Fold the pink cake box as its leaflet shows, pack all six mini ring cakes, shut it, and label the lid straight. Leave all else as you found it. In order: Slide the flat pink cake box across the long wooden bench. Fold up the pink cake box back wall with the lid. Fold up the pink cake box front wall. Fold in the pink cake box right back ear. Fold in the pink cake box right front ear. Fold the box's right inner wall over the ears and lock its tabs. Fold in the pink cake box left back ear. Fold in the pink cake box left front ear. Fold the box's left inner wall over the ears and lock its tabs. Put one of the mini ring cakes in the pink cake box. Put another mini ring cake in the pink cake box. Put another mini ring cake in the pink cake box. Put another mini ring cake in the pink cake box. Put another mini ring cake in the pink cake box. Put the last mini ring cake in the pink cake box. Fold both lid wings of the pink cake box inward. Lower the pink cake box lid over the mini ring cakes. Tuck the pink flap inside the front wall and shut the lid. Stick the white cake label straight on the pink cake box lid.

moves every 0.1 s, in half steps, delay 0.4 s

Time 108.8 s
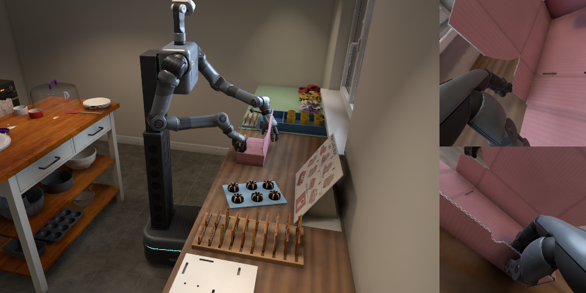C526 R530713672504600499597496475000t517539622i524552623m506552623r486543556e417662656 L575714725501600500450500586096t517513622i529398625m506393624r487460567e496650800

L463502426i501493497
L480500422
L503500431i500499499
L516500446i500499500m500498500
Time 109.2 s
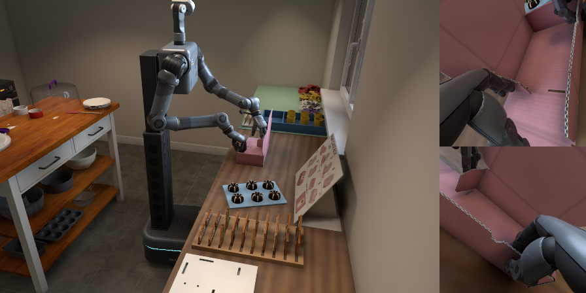C526 R530713672504600499597496475000t516539622i524552623m506552623r486543556e417662656 L561714716501600500449500586096t517513622i529395624m506393624r487460567e488654799

L515500468i500499500
R496514499 L505498495m500497500
L488484534m500496499
L475468568
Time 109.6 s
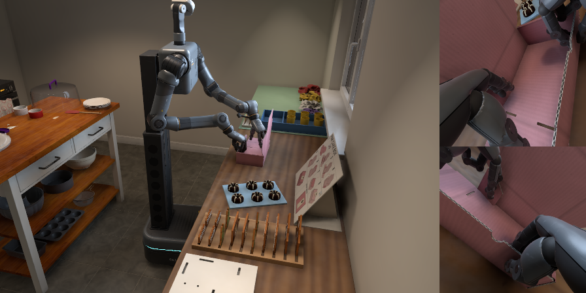C526 R530713672504600499597496475000t517539622i524552623m506552623r486543556e418662656 L560714701500600500450500586096t517513622i529395624m506395625r487460567e491657789

L469450575
L466440562m500501500
L448458534
L433488506502500502500
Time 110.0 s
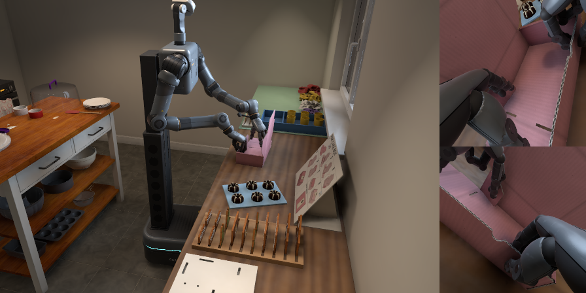C526 R530713672504600499597495475000t517539622i524553623m506552623r486543556e417662656 L558710707501600500450501586096t517513622i529395624m506392624r487460567e488656795

L451536491
L483572482
L522562472
L552532460
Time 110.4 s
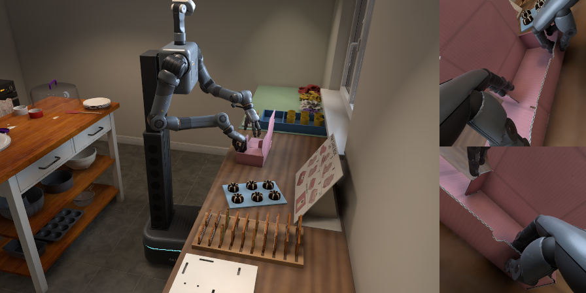C526 R530713672504600499597495475000t517539622i524553623m506552623r486543556e417662656 L546702715501600500450501586096t517513622i529395624m506392624r487460567e480655805

L558510449
L550502441
L535498434
Rt506532483i498480490 L518498426t500498501
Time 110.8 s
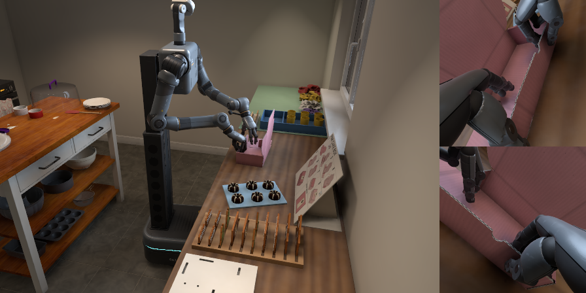C526 R530713672505600499597495475000t517539622i524553623m506552623r486543556e417662656 L549714709500600500450500586096t517513622i529395624m506393624r487460567e482657798

L496500425
L474500433t500497501
L455500451t501498501
L449500470
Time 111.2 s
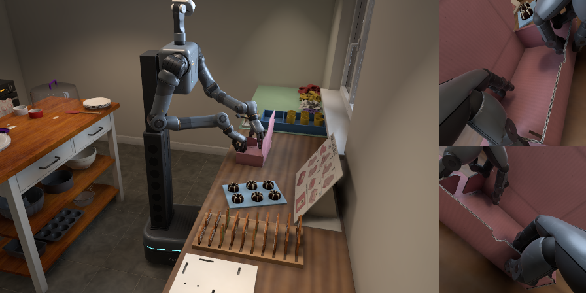C526 R530713672505600499597495475000t517539622i524553623m506552623r486543556e417662656 L557714695500600500450500587096t517515621i529395624m506393624r487460567e491657785

L466500486
L494498501
L532488523t504502500
L559474548
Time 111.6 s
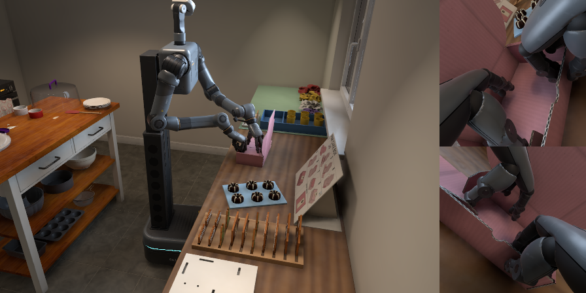C526 R530713672504600499597496475000t517539622i524552624m506551623r486543556e417662656 L549714684500600500450500587096t515511622i529395624m506393624r487460567e488660778

L554458563t502502499
L532446570t500502499
L512440574t499501500
L502442568
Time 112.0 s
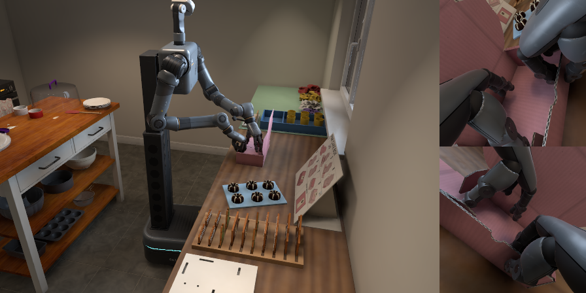C526 R530713672504600499597496475000t517539622i524552623m506551623r486543556e417662656 L554711689500600500450500587096t518511622i529395624m506393624r487460567e490658782

L499464541t499500500
hold
L504500499
Rt506533482m500484491
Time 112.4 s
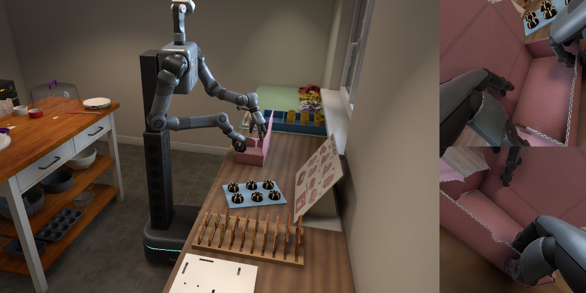C526 R530713672504600499597496475000t517539622i524552623m506552623r486543556e417662656 L557698704501600500450501586096t518513622i529395624m506393624r487460567e491655794

hold
hold
L502502498
L504504499
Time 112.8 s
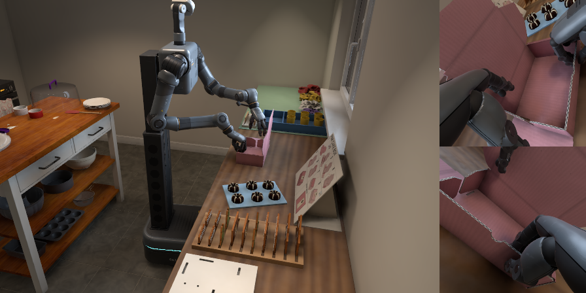C526 R530713672504600499597496475000t517539622i524552623m506552623r486543556e417662656 L557696706500600500450500586096t517513622i529395624m506393624r487460567e490655796

hold
hold
hold
hold
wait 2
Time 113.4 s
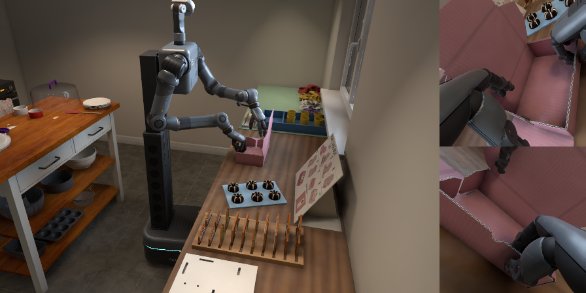C526 R530713672504600499597496475000t517539622i524552623m506552623r486543556e417662656 L558697706500600500450500586096t517513622i529395624m506393624r487460567e491655796

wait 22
L504506517492512498500t500489502i500505501m500505500
L506512536482524496500t500483502i499510501m500510500
L507516544479528495500t500483501i499511500m500512500
R498512498 L508516547479528495500t500494500i499509499m500512500
R505498497502500509500 L509516545480528496500t499496500i499507499m500510500
R511484494504502517500e533510491 L509514543480528496500t500490500m500507500r500499499
R517468496506502520500e546510477 L510514541480528496500t500498500r500499500
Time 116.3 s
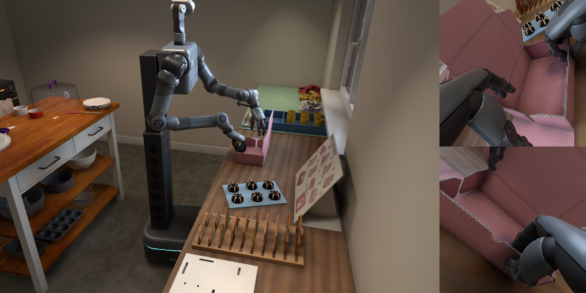C526 R530713672504600499597496475000t517539622i524552623m506552623r486543556e417662656 L558699712502599489463511592079t517498624i528405626m506401624r487460567e489652804

R515462495506500518500e550508468 L509514543479528495500
R515462497504500517500e550508478 L507514544479530495500r500500501
R513466497504500517500 L505512544479530495500
R509478498504500511500 L507512542479528495500
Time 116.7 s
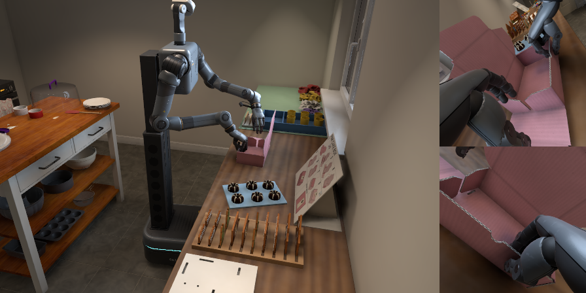C526 R531710671495600502597506474000t517539622i524552624m506552623r486543556e423663653 L560702721503597474483526595063t517491624i527412625m506411624r487459566e490647811

L509516543480528496500
L510522539481528494500
L511530533481526494500
R500500500 L508544512488518497500
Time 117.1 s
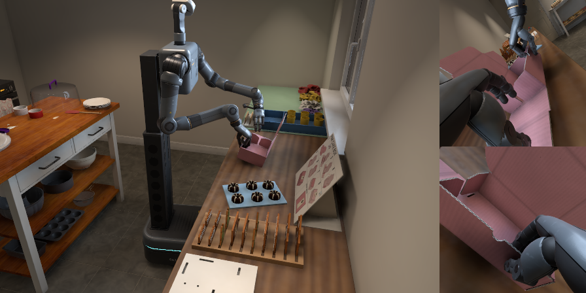C526 R533703671483598505595517475000t517539622i524552624m506552623r486543556e432665651 L562705731499591459505541591067t517495624i527412625m506412624r487459567e491646810

L506550489496508499500
L502534472
R498502500 L497512465
R492514500497500493500 L495498474
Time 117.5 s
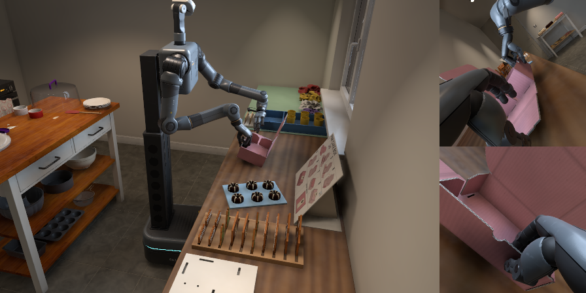C526 R533703671483598505595517475000t517539622i524552624m506552623r486543556e432665651 L563710737495585448521552583067t517495624i527412625m506412624r487459567e496647805

R487528503495500485500 L496494489
R484534507494500482500 L497492495
R484534507496500483500 L497492495
R485536505496500483500 L499492496t500498500
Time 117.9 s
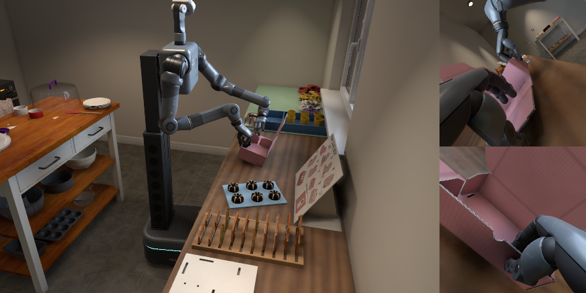C526 R533704671485599504596515475000t517539622i524552624m506552623r486543556e431665651 L563715730494585448523552582067t517495623i527412625m506412624r487459567e500648797

R485534503496500483500 L499488494
R489522502 L495468485
L491448476t500498500e490494527
R496510501500500500500 L489440465e492492527
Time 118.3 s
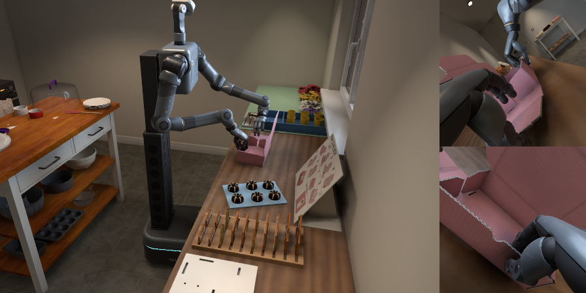C526 R530712672499600500597501475000t517539622i524552624m506551623r486543556e421662651 L563714729494585448523552582068t517496623i527412625m506412624r487459567e500648798

L487442456502500500500t500497501
L479454444513502499500
L471470434521502496500
L468486432517502498500
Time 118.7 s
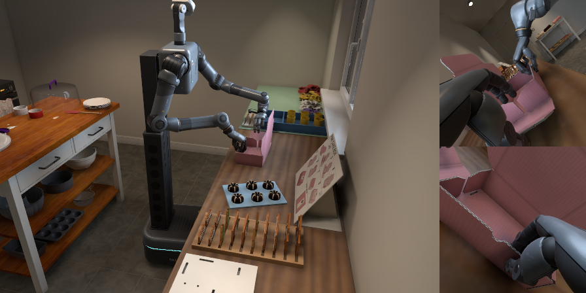C526 R530713672504600499597495475000t517539622i524552624m506551623r486543556e418661651 L561704724494585448523552582068t517496623i527412625m506412624r487459567e498647802

L468498432510500500500t500497500
L468496432
Ri498479489 L469488434
L474482433
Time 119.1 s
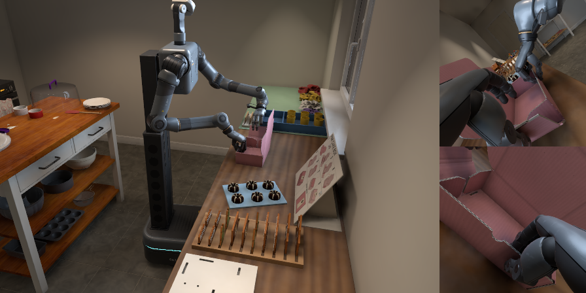C526 R530713672505600499597495475000t517539622i524552624m506551623r486543556e418661651 L556697711495591458525542588067t517495624i527412625m506412624r487459567e499646803

L478478440
L494474490
L509476543t502493500e497484534
L519492572t502493500e493484543
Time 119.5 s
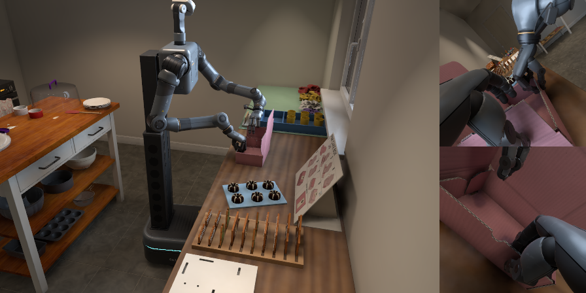C526 R529713672505600499597495475000t517539622i524552624m506551623r486543556e418661651 L550695697494592460524540588068t516496624i527412625m506412624r487459567e500648798

L522508576t501498500i500501500m500501500
L523516575
L523518573t500499500i500503500m500503500
L526512577500500498500t499500500i499508500m500508500
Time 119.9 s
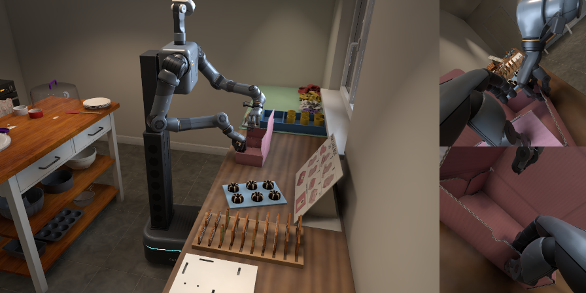C526 R530713672505600499597495475000t517539622i524552624m506551623r486543556e418661651 L550690700495592460524540588066t517494624i527412625m506412624r487459567e500647800

L529504582499500496500i499512500m500512500
L533500585499498496500t500501500i499512500m500512500
L535502585498498498500t501488500i500503500m500503500r500500499
L536518579t500498500i500501500m500501500r500501500
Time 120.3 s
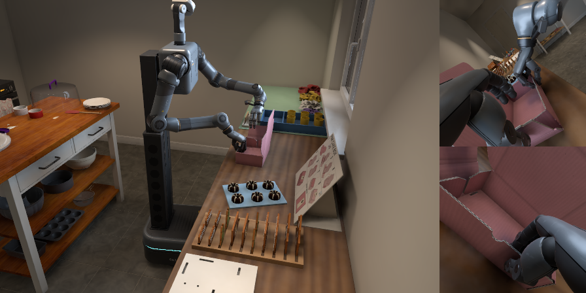C526 R530713672505600499597495475000t517539622i524552624m506551623r486543556e418662651 L555693719495591460525540588061t517492624i527415625m506415624r487459567e496644809

L537538567t500494500i500502500m500502500
L522556531t500496500
L506560499t500495500
L498540489t500495500r500499500
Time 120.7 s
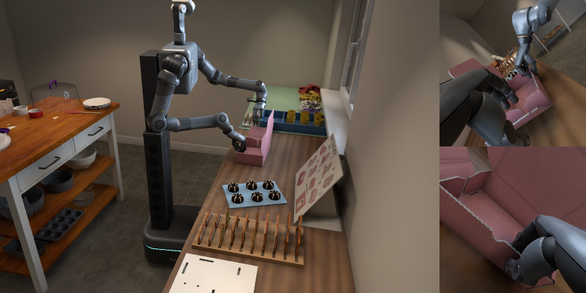C526 R529713672505600499597495475000t517539622i524552624m506551623r486543556e418662651 L562695737498591458525541588046t517486624i526424625m506424625r487460567e495642813

Lt500495500i500502500m500502500
L500502500t501482496i499509498m500509497r500499498
Lt500498500i500499500m500499500r500500499
Lm500498500r500501500
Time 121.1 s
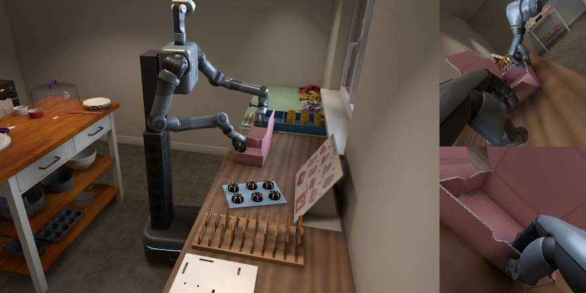C526 R530713672505600499597495475000t517539622i524552624m506551623r486543556e418662651 L565706740497591458525541588040t517483624i526427625m506427624r487460567e497644808

Li500495501m500495502r500500501
L499496484r500500501e504496499
L496490454496502499500e508500490
L492484433494504499500
